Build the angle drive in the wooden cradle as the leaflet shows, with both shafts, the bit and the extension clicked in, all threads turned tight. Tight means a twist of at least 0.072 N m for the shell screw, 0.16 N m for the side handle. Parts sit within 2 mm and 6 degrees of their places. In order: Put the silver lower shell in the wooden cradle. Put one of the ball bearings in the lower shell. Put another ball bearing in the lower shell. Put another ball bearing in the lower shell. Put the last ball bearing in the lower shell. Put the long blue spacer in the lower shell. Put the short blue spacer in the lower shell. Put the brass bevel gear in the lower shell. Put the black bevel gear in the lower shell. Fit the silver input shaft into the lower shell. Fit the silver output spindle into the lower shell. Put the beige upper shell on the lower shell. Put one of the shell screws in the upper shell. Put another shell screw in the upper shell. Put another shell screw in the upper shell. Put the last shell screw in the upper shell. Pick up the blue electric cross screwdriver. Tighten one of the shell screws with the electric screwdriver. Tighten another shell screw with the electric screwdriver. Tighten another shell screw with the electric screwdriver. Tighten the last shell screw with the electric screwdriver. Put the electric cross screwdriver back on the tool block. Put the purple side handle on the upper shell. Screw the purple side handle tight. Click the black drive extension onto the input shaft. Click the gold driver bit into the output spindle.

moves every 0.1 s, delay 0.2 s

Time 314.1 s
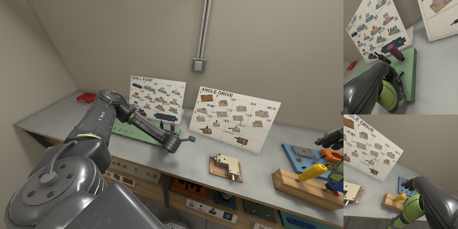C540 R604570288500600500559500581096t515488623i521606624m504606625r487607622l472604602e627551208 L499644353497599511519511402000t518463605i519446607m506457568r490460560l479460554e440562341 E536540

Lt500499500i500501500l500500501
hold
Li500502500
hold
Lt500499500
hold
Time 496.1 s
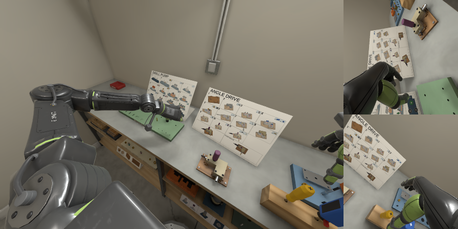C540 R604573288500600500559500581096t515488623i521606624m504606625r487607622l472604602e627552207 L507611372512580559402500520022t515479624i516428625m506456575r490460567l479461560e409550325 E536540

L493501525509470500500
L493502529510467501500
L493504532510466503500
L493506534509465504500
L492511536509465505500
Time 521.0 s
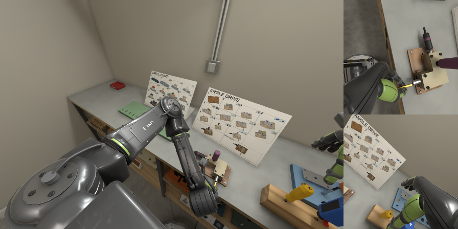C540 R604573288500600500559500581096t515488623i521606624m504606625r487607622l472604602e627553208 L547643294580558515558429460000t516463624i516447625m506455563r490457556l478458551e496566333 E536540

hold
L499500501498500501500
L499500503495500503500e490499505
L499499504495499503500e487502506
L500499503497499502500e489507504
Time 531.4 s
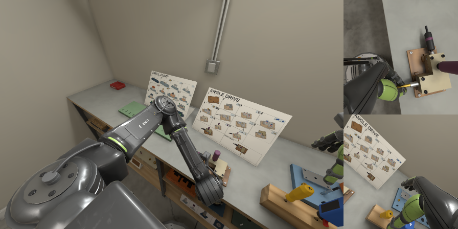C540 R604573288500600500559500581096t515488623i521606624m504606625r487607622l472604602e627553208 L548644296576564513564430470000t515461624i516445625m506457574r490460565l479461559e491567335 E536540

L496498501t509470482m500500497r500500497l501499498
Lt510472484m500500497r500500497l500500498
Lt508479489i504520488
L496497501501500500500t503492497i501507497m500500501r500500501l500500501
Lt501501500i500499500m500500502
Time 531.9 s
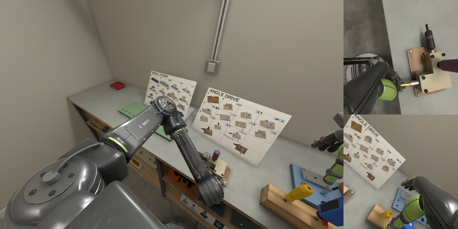C540 R603573288500600500559500581096t515488623i521606624m504606625r487607622l472604602e626553208 L548645296576564513564430470000t509452620i518454621m507457568r490460560l479460555e491567335 E536540

Lt502503500i500497500
Lt503508501i499493501m500500501r500500501
Lt505510502i498491502m500500503r500500502l500500502
Lt506510503i498491502m500500502l500501502
Lt504508502i498492502m500500502r500500502l500500502
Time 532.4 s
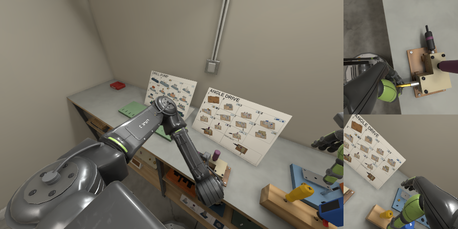C540 R604573288500600500559500581096t515488623i521606624m504606625r487607622l472604602e626553208 L548644296576564513565430469000t507457621i518448623m507457570r490460562l479460556e492567335 E536540

Lt503505501i499495501m500500502r500500502l500500502
Lt502503501r500500502
hold
hold
L497499499
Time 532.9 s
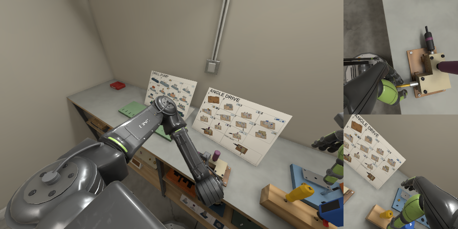C540 R604573288500600500559500581096t515488623i521606624m504606625r487607622l472604602e627553208 L548644296576564513565430469007t515469624i515438625m507456574r490460566l478461559e492567335 E536540

L496499497
L496498497
L496498497
L496498497
L496498497
L497498498
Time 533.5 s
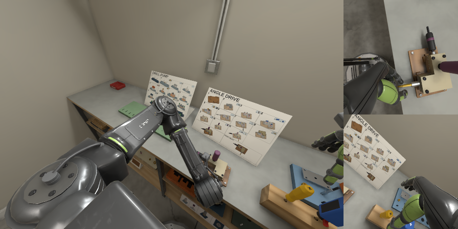C540 R604573288500600500559500581096t515488623i521606624m504606625r487607622l472604602e627553208 L547644295576564513565430469007t515469624i515438625m507456574r490460566l478461559e492567335 E536540

hold
hold
Lt500494500i500503500
hold
Lt500494500i500504500
Lt500495500i500504500
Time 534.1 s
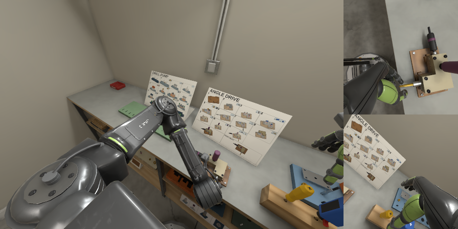C540 R604573288500600500559500581096t515488623i521606624m504606625r487607622l472604602e627553208 L546644294576564513565430469006t515468624i515438625m507456574r490460566l478461559e492567335 E536540

Lt500495500i500504500
Lt500495500i500504500
Lt500497499i500503499
Lt501491496i501509496m500500498r500500498l501500498
Lt502485493i503515493m500500497r500500497
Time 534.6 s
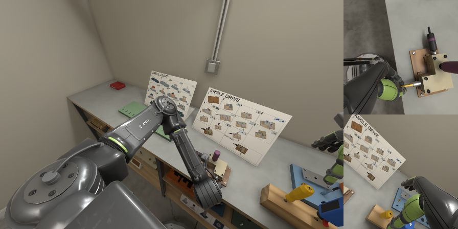C540 R604573288500600500559500581096t515488623i521606624m504606625r487607622l472604602e627553208 L546644294576564513565430469000t515461625i516443626m507456574r490460566l478461559e492567335 E536540

Lt502483493i503516493m500500497r500500497l501500497
Lm500500497r500500497
Li503516494m500500497r500500497l500500498
Lt502483493m500500497r500500497l500500498
Li502517493m500500497r500500497l500500498
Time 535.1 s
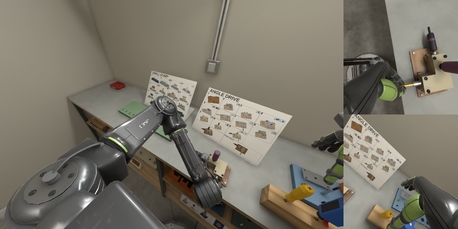C540 R604573288500600500559500581096t515488623i521606624m504606625r487607622l472604602e627553208 L546644294576564513565430469000t515459624i516444625m507456570r490460562l479461556e492567335 E536540

Lt502483493m500500497r500499497l500499498
Lm500500497l500499498
Lm500500497l500499498
Lm500499498r499499499l500499498
Lt502486495i503515494m500499498r499499499
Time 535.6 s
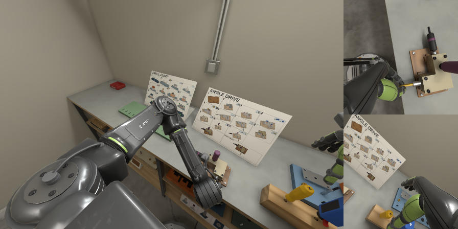C540 R604573288500600500559500581096t515488623i521606624m504606625r487607622l472604602e626553208 L546644294576564513565430469000t515459623i516444625m507456565r490459558l479460553e492567335 E536540

L499498499t502492497i502509496r500499499l500499499
L500498500500499500500t501494498i501507497r500499499
L501498501499498500500i501507498r500499499
L502498502498498501500r500499499
L501498503498498501500t502492497i501508497
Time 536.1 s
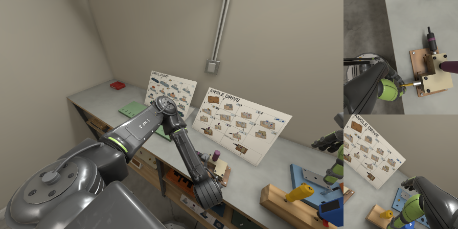C540 R604573288500600500559500581096t515488623i521606624m504606625r487607622l472604602e627553208 L547643294575564514565430470000t515459624i516444625m507455563r490458556l478458551e492567335 E536540

L501498503t503490497i502511496
Lt503489496i502513495
L500499502t503487495i502514494
Lt504485494i503516493
Lt504484493i503518492
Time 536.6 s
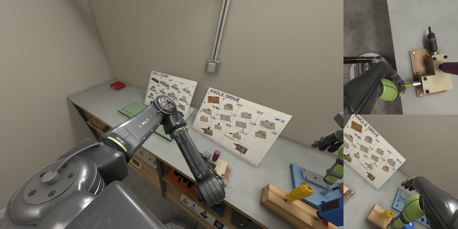C540 R604573288500600500559500581096t515488623i521606624m504606625r487607622l472604602e627553208 L547643295574566514566430473000t514459623i516444625m507455563r490457556l478458551e492566336 E536540

Lt504484494
hold
hold
hold
hold
hold
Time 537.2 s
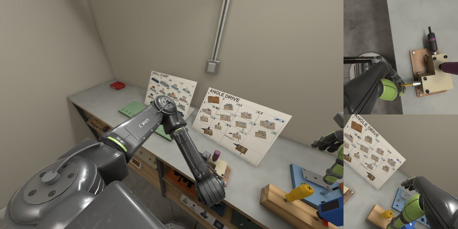C540 R604573288500600500559500581096t515488623i521606624m504606625r487607622l472604602e627553208 L547643295574565514566430473000t514458623i516444625m507455563r490457556l478458551e492566336 E536540

L499499501
L498499500t503488496i502513495
L498499499501501500500t501496499i501505499
Lt500501500i500499500
L497499500501501499500t500503500i500497500
L496498500
L496498500
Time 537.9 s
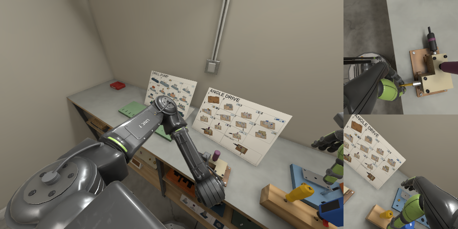C540 R604573288500600500559500581096t515488623i521606624m504606625r487607622l472604602e627553208 L547643294575565514566430472000t514460624i516443625m507455563r490457556l478458551e492566335 E536540

L497498500t500501500
Lt500504500m500500502r500501502l500501501
Lt501504500m500501507r500502506l501502505
L499499500t501497501i500503501m499501511r500502510l501503509
Lt501497501
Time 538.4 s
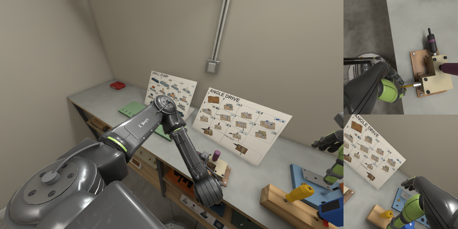C540 R604573288500600500559500581096t515488623i521606624m504606625r487607622l472604602e627553208 L546643295575565514565430471001t514464624i516441625m507455564r490458557l478459552e491566336 E536540

Lt500496500i500505500
Lt500495500i501507500
Lt500494498i501507498l500499499
Lt501488496i502511496m500500497r500500497l500500498
Li501510496l501500497
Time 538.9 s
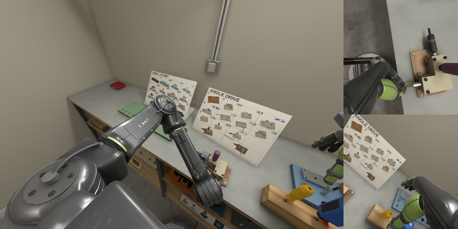C540 R604573288500600500559500581096t515488623i521606624m504606625r487607622l472604602e627553208 L546643295575565514565430471000t515460625i516446626m506456574r490460566l479461560e491566336 E536540

Lt501491497i501509497m500500497r500500497l501499497
Lm501500497r500500497l501499497
Li501508497
R499499500500499503500 Lt501496498i501504498m500500499r499500500l501500500
R499498500500498506500 Lt501504500i500496500m500500503r500500502l500500502
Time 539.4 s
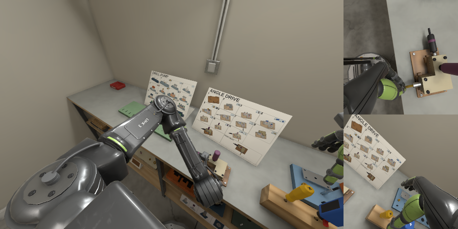C540 R604573288500600500559500581096t515488623i521606624m504606625r487607622l472604602e627553208 L546643295575565514565430471000t515458624i517448625m506456569r490460562l479460555e491566336 E536540

R500498499500497509500 Lt501509500i499491500m500500505r500501503l500501503
R501499499501496511500 Lt500509501r500501503
R501499499501496513500 L499500499i499494500r500500502l500500502
R501499500500496513500 L500502499
R500499500500496512500 L500503499t500501500r500499501l500500501
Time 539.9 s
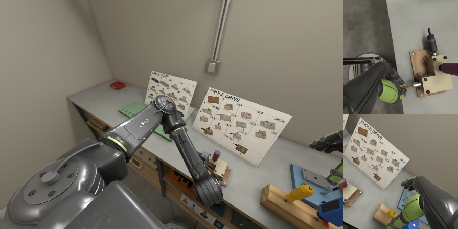C540 R604573288485599500554508584096t515488623i521606624m504606625r487607622l472604602e627555205 L546643295575565514565430471004t515467624i516440625m507456574r490461565l479461558e491566336 E536540

R500500500500496509500 L500502499
R499499500500498506500
R498499500500499503500
L498499499
hold
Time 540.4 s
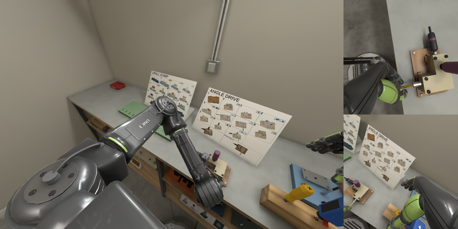C540 R604573288468595499547517587096t515488623i521606624m504606625r487607622l472604602e627557202 L547644294575565514565430471006t515468625i516439625m507456574r490460566l479461559e492567335 E536540

hold
hold
hold
hold
R497498499
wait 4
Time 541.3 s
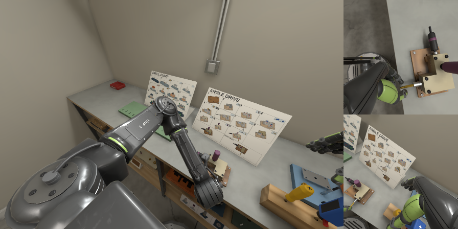C540 R604573288468595499547517587096t515488623i521606624m504606625r487607622l472604602e627557202 L547644294575565514565430471006t515468625i516439625m507456574r490460566l479461559e492567335 E536540

Lt500494500i500503501
hold
Lt500494500i500505500
Lt500495500i501507500
Lt500495500i501506500
Lt500498499i501505499
Lt501491496i502509496m500500499r500500499l500500499
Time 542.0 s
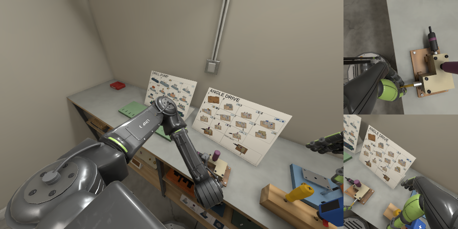C540 R604573288468595499547517587096t515488623i521606624m504606625r487607622l472604602e627557202 L547644294575565514565430471000t515462625i516443626m507456574r490460566l479461559e492567335 E536540

L500500500t502483493i503515493m500500497r500500497l500500497
Lt502478491i503519491l501500497
Lt502480492m500500497r500500497
Lm500500497r500500497l501499498
L499499500m500500497l501499498
